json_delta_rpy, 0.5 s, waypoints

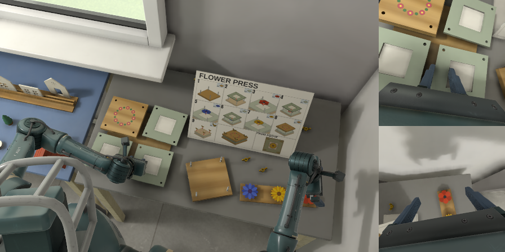R 542 -536 158, 15 -46 -87, -95 -32 0, 110. L 408 70 41, 50 8 -86, 17 -99 1, 34. Base. Camera 42 -307 1358, 39 18 -90, 42 -91 0

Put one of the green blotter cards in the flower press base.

{"right": {"position": {"x": 0.0, "y": -0.1, "z": -0.1}}, "left": {"position": {"x": -0.3, "y": -0.2, "z": 41.1}, "rotation": {"roll": 0.2, "pitch": 0.2, "yaw": 0.2}, "grip": 0.28}}
